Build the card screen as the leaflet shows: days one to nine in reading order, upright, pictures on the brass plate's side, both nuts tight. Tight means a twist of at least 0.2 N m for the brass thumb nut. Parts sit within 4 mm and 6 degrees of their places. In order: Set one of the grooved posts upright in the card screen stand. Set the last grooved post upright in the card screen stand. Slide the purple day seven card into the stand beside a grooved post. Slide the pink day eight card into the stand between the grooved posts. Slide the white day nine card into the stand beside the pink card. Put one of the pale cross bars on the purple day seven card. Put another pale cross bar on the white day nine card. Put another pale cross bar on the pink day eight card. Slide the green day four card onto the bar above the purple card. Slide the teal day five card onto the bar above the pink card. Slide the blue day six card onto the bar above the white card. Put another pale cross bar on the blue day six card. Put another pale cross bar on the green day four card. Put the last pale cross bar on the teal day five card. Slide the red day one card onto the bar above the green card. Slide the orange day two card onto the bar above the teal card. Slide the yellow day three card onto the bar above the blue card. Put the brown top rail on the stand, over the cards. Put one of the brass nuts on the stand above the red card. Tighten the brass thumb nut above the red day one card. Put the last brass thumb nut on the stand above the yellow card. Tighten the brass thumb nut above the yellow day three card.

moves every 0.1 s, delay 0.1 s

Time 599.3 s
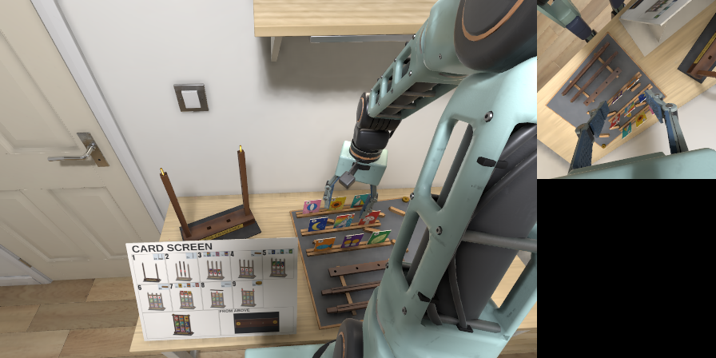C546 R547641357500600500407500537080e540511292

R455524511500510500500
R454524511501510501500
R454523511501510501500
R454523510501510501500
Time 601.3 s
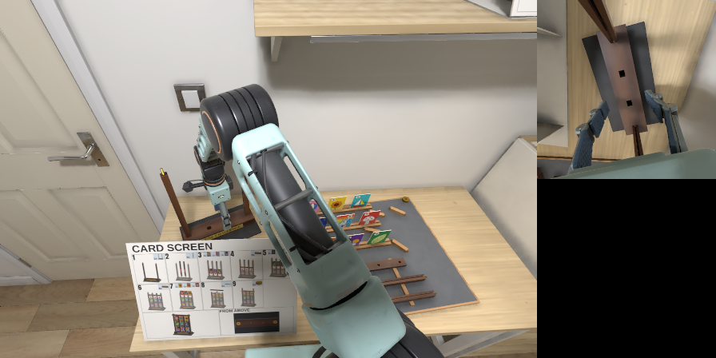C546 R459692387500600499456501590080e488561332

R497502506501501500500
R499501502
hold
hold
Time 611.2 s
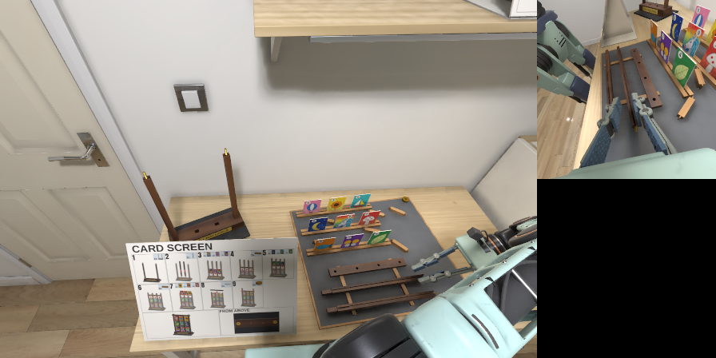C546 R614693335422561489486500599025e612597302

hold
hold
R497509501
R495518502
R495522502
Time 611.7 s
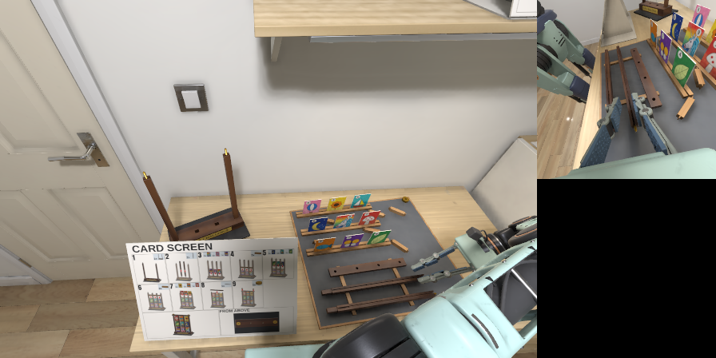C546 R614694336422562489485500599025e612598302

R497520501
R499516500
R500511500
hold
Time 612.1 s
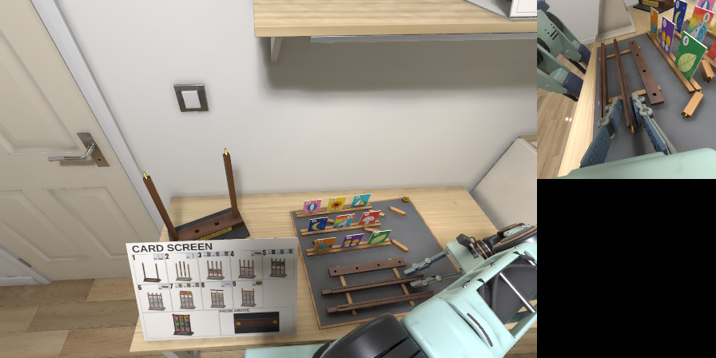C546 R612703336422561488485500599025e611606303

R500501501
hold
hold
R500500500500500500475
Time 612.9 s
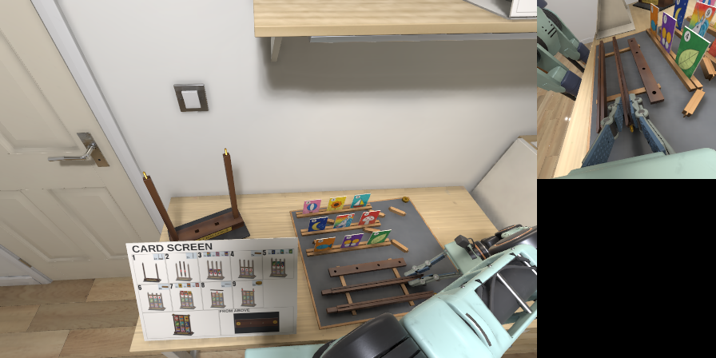C546 R612704336422562488485500599014e611607303

hold
R500487500
R499473502e504470496
R493462510502499496500
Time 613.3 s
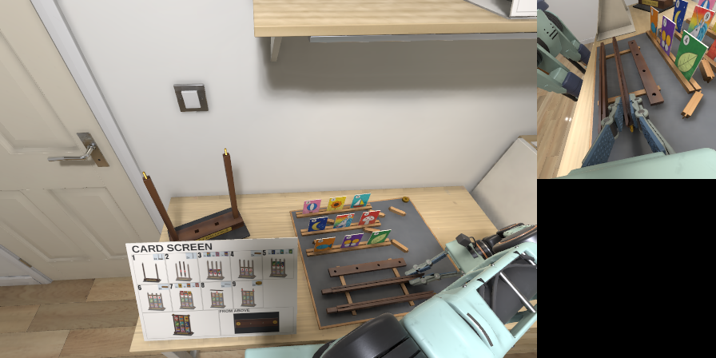C546 R612701336422562489486500599014e611605303

R484458518504499492500
R478457524505499490500
R474459527506499490500
R473462529506499490500e481443500
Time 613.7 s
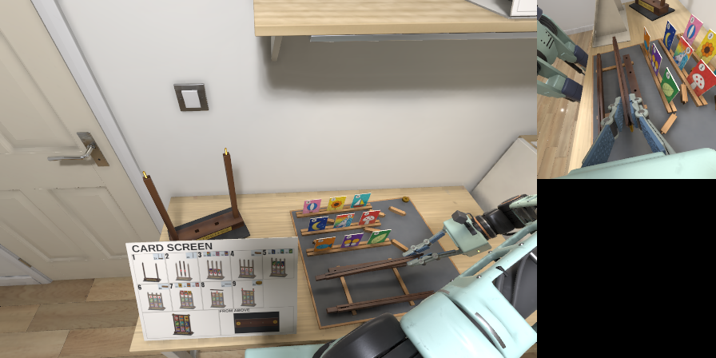C546 R605683345431572492484496599014e610577303

R471463529506499490500
R467465526506499491500
R463467523506499491500
R459470519506500490500
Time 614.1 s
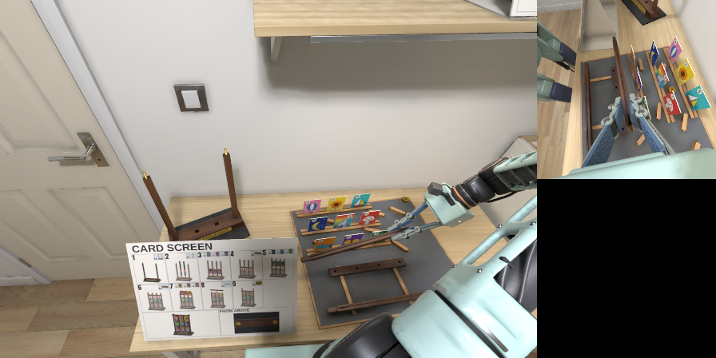C546 R591668356443582499482489598014e599552303

R456473515505500490500
R452475512505499490500
R451478509506499490500
R450480507506499490500
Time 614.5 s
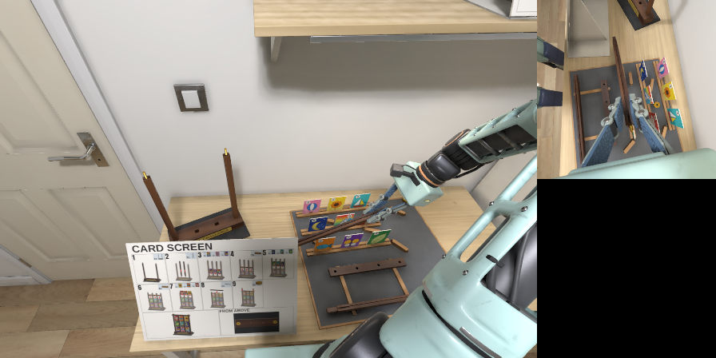C546 R571656363458591506479484596014e582532301

R449480506506499491500
R449481506505499491500
R449481506505499490500
R449481506506499490500
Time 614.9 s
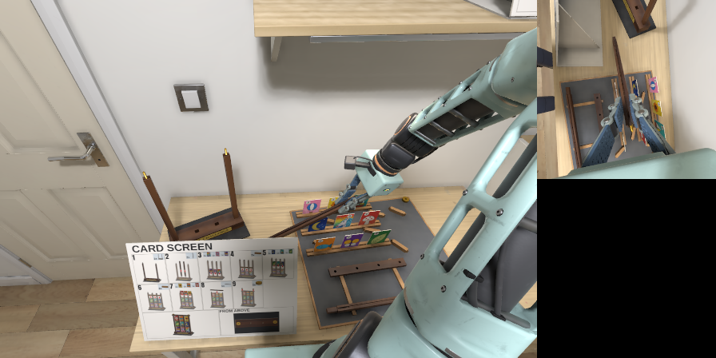C546 R549648365473595514475479595014e563518296

R449481506506499490500
R449481506505499491500
R449481507505499491500
R449481507506499490500
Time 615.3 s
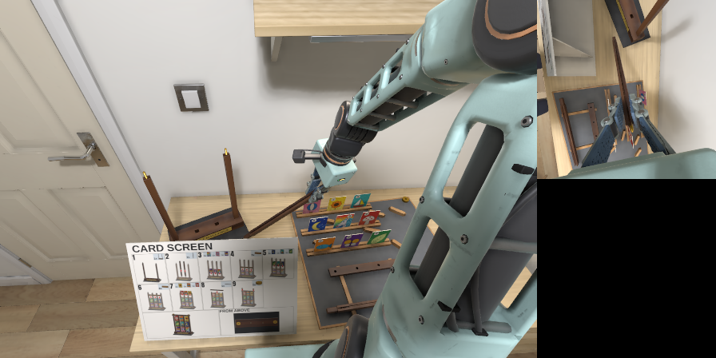C546 R527640368488597522470475592014e543511291

R448481507506499490500
R447482507506500490500
R448485507506500490500e478501502
R449487507506500491500e480504508
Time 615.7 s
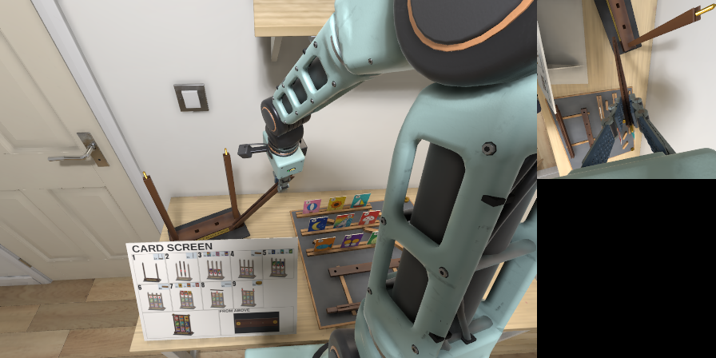C546 R502631371505595532464472589014e527509287

R452490507506500492500
R460493506505499493500
R468496504504499494500
R477499502503500496500
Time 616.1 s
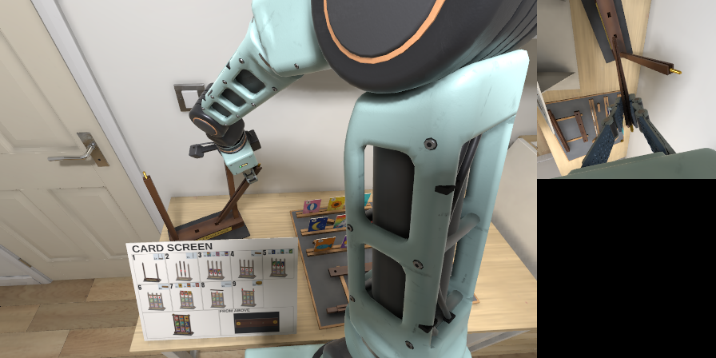C546 R486628374516591538460471587014e520511291

R485500502502500498500
R493500501
R498500500500500500500
hold
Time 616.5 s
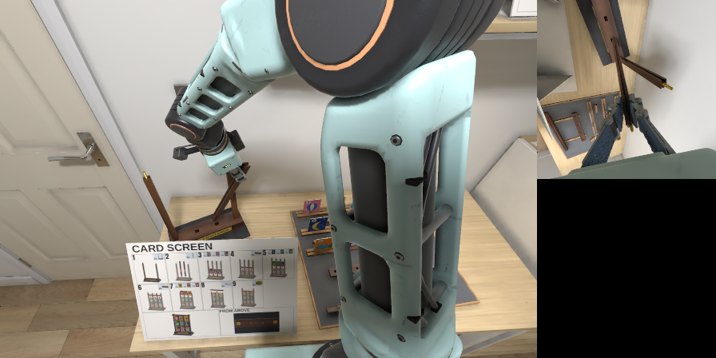C546 R480628374519590540459470586014e515513293

hold
hold
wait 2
R501507499
R502514499501500500500
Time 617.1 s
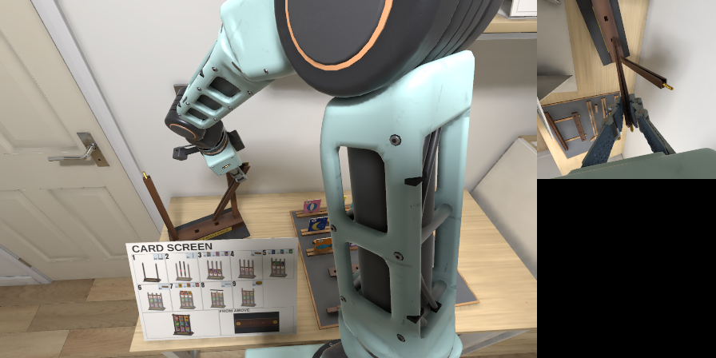C546 R481629374519590540459470586014e515513294

R502515499
R500512499
R500509499
R500507499
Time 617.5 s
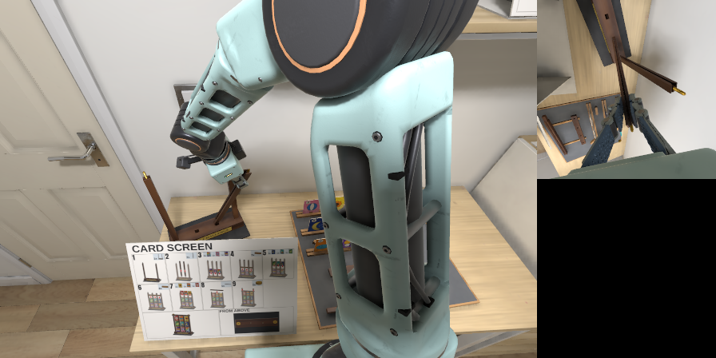C546 R481635374519589541459469586014e513515296

R502503500
R503501499
R502499500500500499500
R499498501499501497500
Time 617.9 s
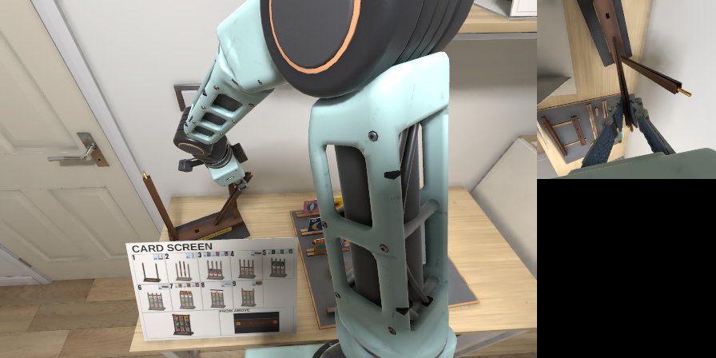C546 R482635374519589541459469586014e513515296

R489496503498501494500
R480494506497501491500
R472493509496501489500
R468493511496501488500
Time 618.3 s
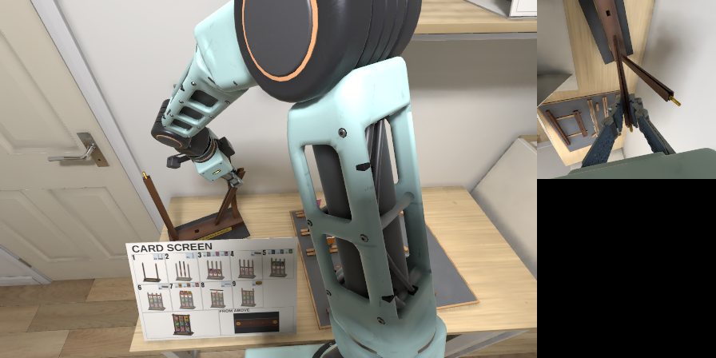C546 R476633376529588537458477588014e508517300

R466494512496501487500
R464497512496501487500e463537527
R467500512496501488500
R472503511496501490500
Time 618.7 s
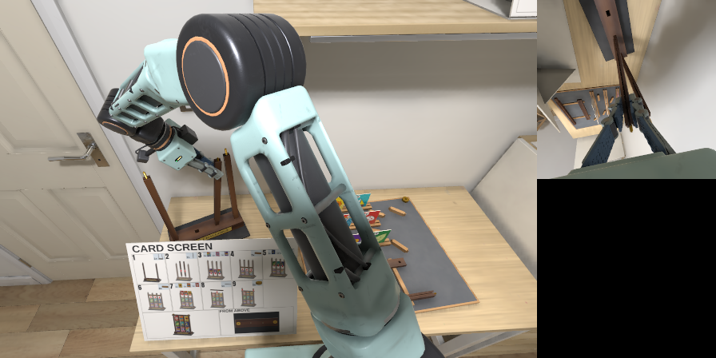C546 R461631381547583530457492590014e493531311

R478505508497500492500
R483505506499500495500
R492502503500500498500
hold
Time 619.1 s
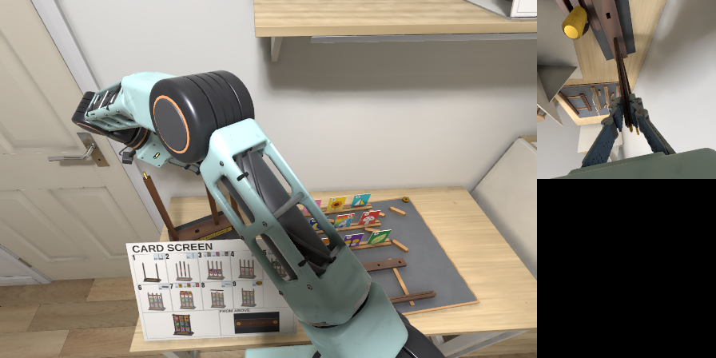C546 R452632384556578526458500591014e481547317

R500500501
hold
R499501500
R499504500
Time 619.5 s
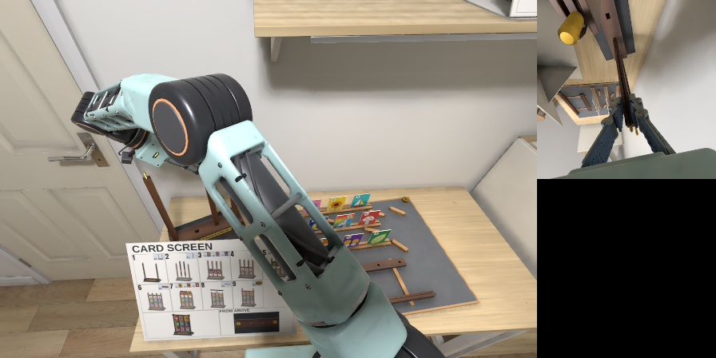C546 R452632384556579526457500591014e480548317

R499508500
R499509501
R499509501
R499506500
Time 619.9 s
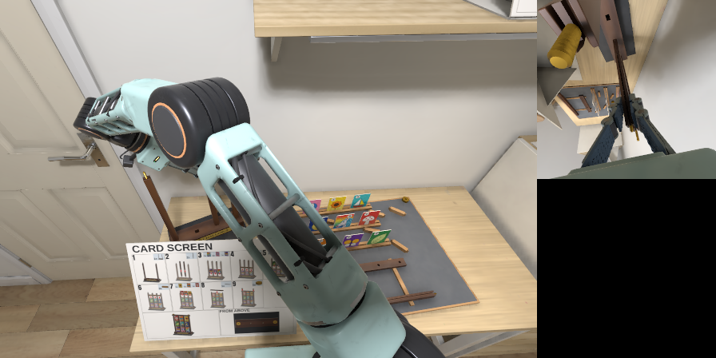C546 R452635384556578526457500590014e479549317

R500504500
R500503500
hold
hold
R500500500
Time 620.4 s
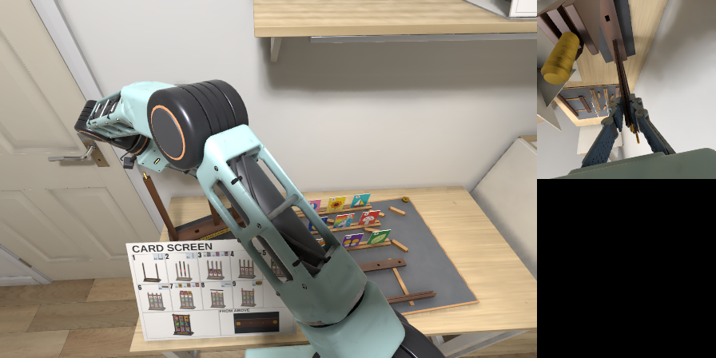C546 R451636384556578527457500590014e478550318

hold
hold
hold
R500501500500500500514
R500501500500500500511
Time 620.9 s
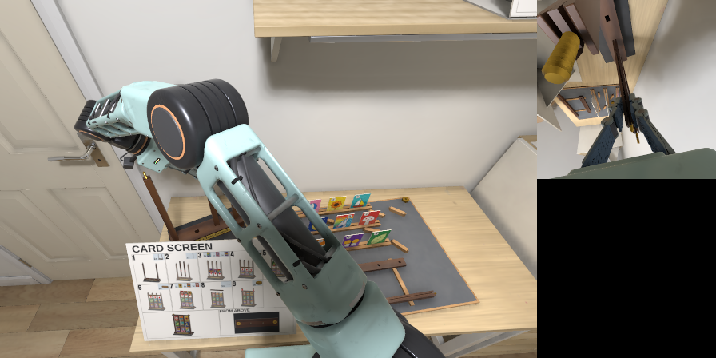C546 R451636384556578527457500590014e479550318

R500500501
hold
hold
hold
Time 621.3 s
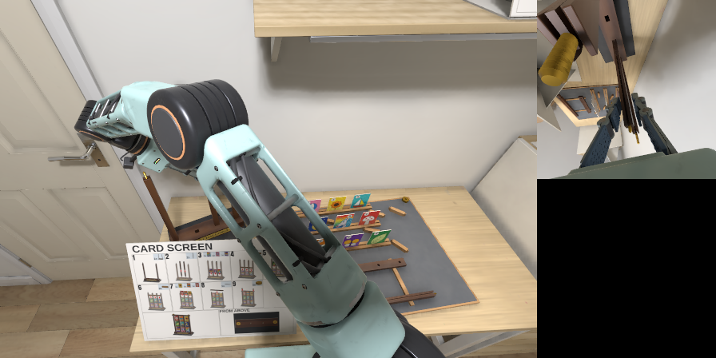C546 R451636384556578527457500590025e478550318

hold
hold
hold
hold
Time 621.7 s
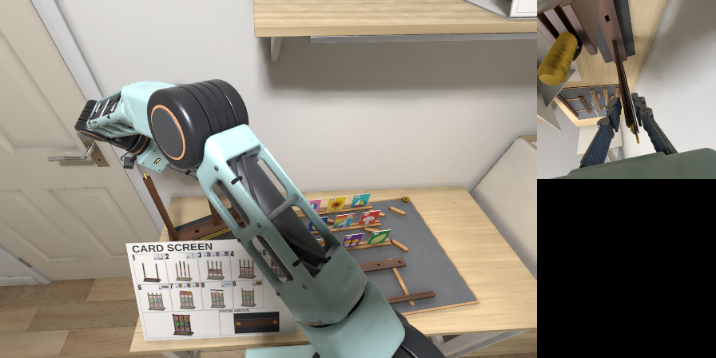C546 R451637384556578527457500590025e479550318

hold
hold
R495489497
R489477494
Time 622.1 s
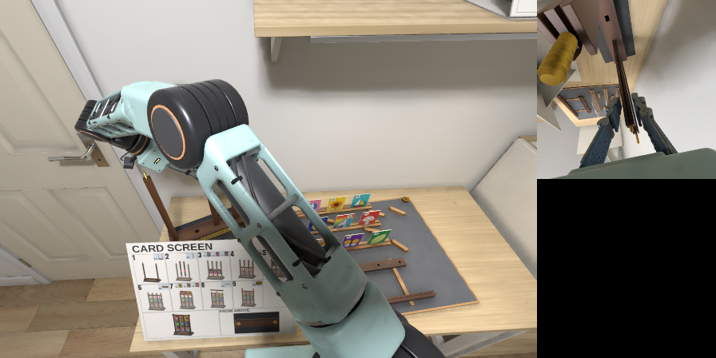C546 R451637384556578527457500590025e479550318

R484464491
R486459488499500501500
R504468481498501506500
R528484474497501510500
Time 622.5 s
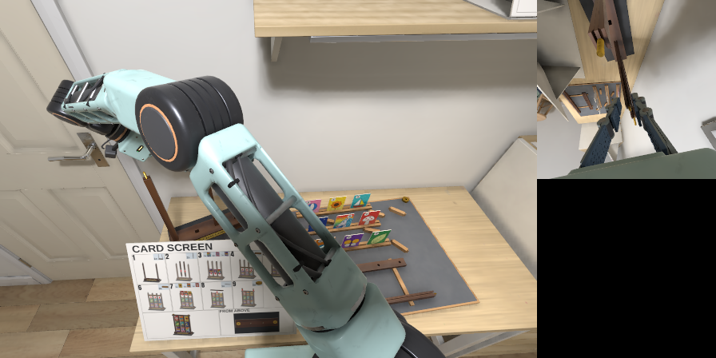C546 R446623380555579526457500590025e478546314

R544498474496502511500
R548510478496502512500
R547518482496502512500e548467485
R548519484495502512500
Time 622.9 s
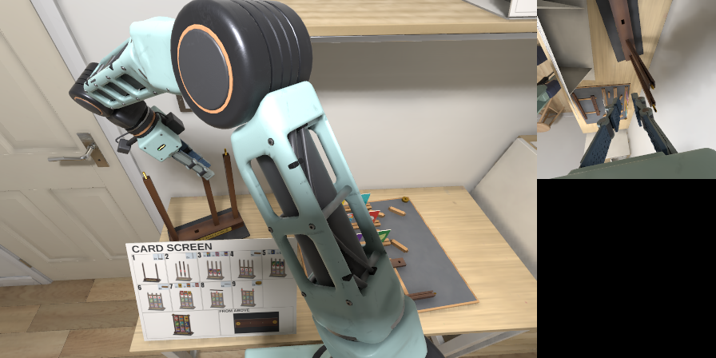C546 R461621370542588522459497591025e497526306

R548520485495502512500
R548521486496503512500
R548522486496503512500
R548521487495502512500
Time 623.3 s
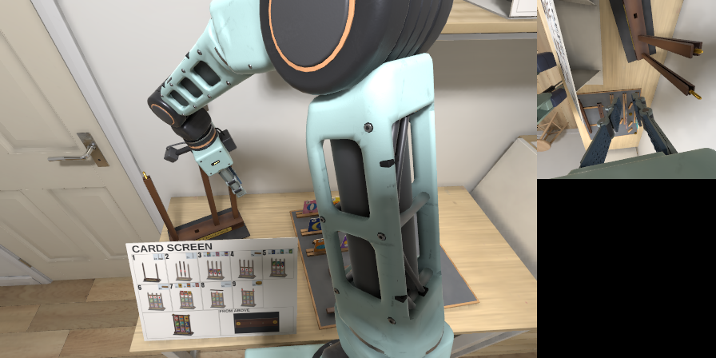C546 R482630363526595516463495593025e515515299

R549522487495501511500
R547522487496502511500
R548522486496502512500
R548521487496502512500
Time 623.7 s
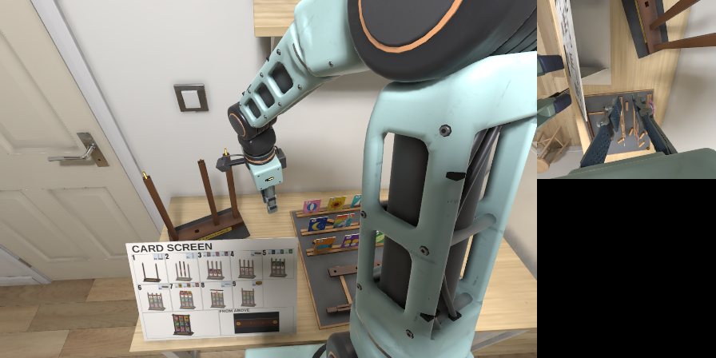C546 R503639358509599509466494594025e526511293

R548522487496502511500
R547523486496501511500
R548523486496501511500e540508510
R548522486496502511500e546511510
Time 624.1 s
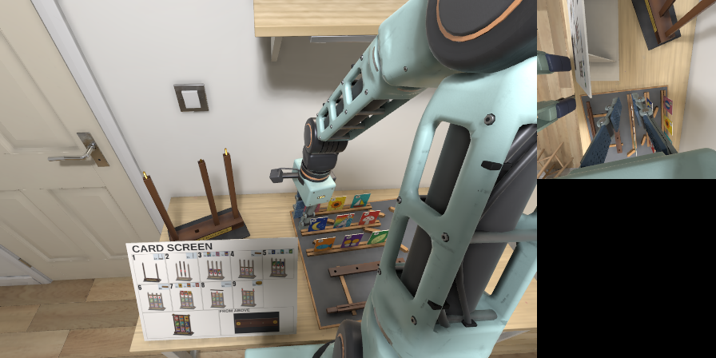C546 R526650351489599503471494595025e544513295

R548522486496502512500
R548523485497501512500
R547523485497501511500
R547523485496502511500
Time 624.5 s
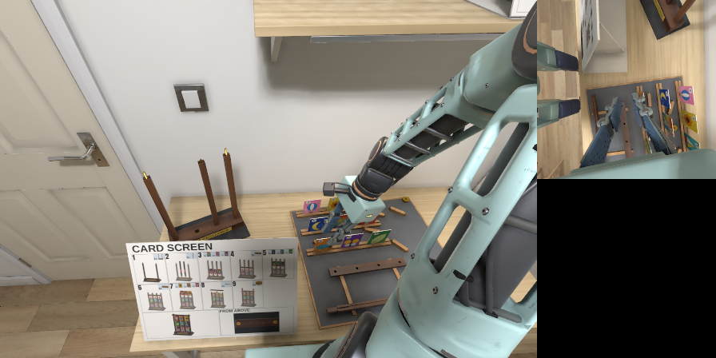C546 R544659345473596498474494596025e560518298

R547524485496502511500
R547523485496502511500
R548523484496502511500
R546523485496502511500e545539495
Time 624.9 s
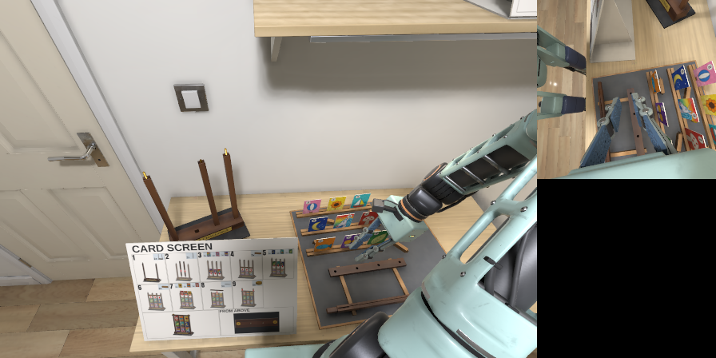C546 R565669339456589494478495597025e583531299

R547524485496502511500
R547524485497502511500
R547523485497502511500
R546522485496501511500
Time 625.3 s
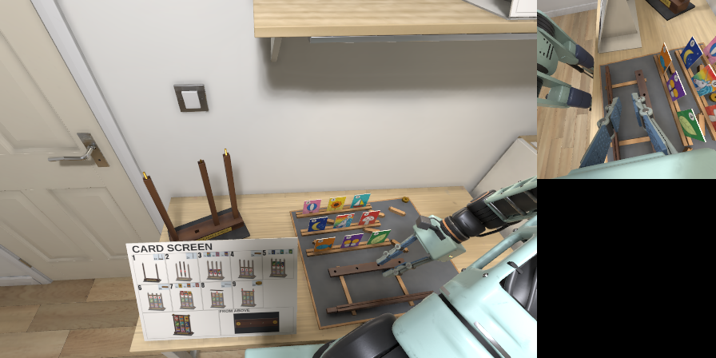C546 R585679332440580491481497598025e601550297

R544522486496501511500
R541521487497502510500
R535518489498502508500
R527514491498501506500
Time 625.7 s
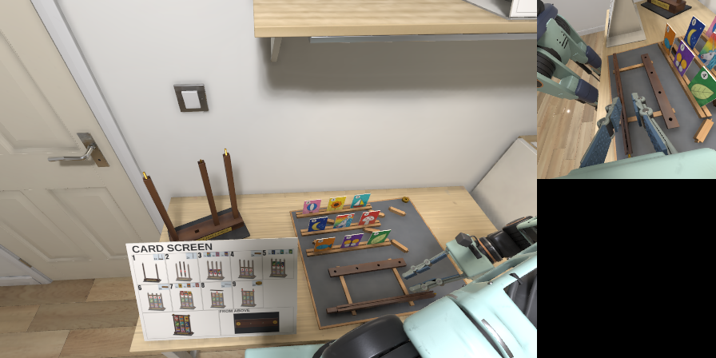C546 R604688326427568489484499599025e612575296

R519510495498501504500
R512506498499501502500
R506503499500500501500
hold
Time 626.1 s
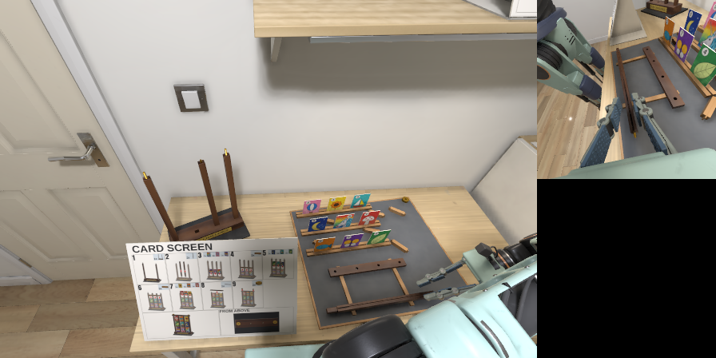C546 R613693323422561488485500599025e615590295

hold
hold
hold
R500509500
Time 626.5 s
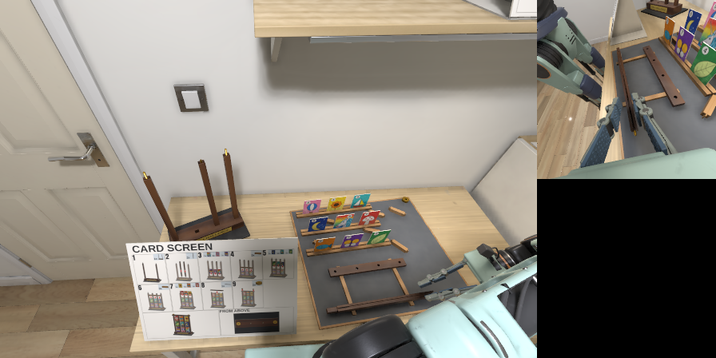C546 R614693323422561488485500599025e615591295

R500518500499500500500
R500522500
R500521500
R500516500
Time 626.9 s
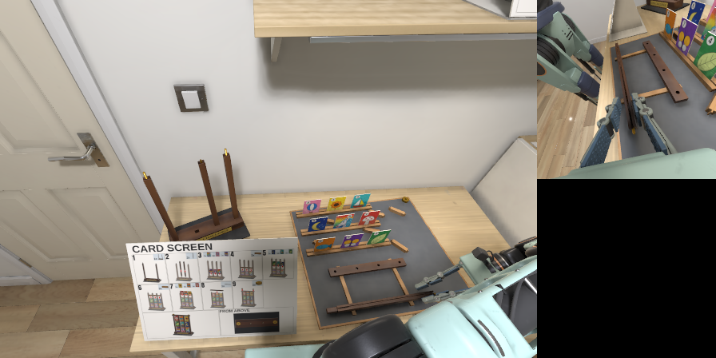C546 R614699323422561488485501599025e615597296

R500511500
R500505500
hold
hold
